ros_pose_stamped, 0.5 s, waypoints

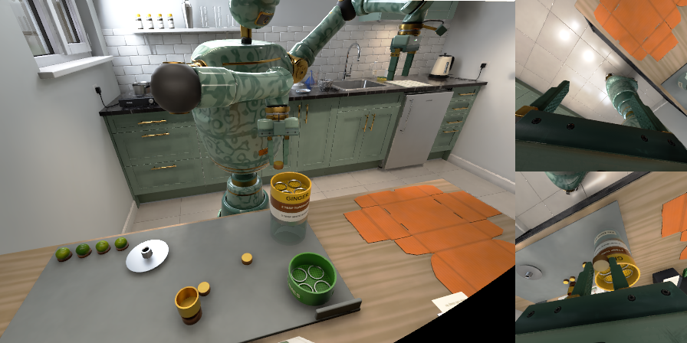R 356 -127 1044, 22 -15 -96, 61 79 2, 29. L 424 392 1232, 0 0 -100, 0 -100 0, 110. Base. Camera 781 -557 1366, -66 55 -51, 64 77 -2
right_pose: {position: {x: 0.3558, y: -0.1274, z: 1.0439}, orientation: {x: 0.319, y: 0.938, z: -0.037, w: 0.132}}
right_gripper: {position: 0.0292}
left_pose: {position: {x: 0.4237, y: 0.3925, z: 1.2318}, orientation: {x: -1.000, y: 0.000, z: -0.001, w: 0.002}}
left_gripper: {position: 0.1100}
base: {forward: 0.0000, left: 0.0000, turn_left: 0.000}

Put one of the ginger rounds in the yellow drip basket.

right_pose: {position: {x: 0.4079, y: -0.1611, z: 1.0591}, orientation: {x: 0.478, y: 0.867, z: -0.063, w: 0.122}}
right_gripper: {position: 0.0279}
left_pose: {position: {x: 0.4240, y: 0.3925, z: 1.2317}, orientation: {x: -1.000, y: 0.000, z: -0.001, w: 0.001}}
base: {forward: 0.0000, left: 0.0001, turn_left: 0.000}
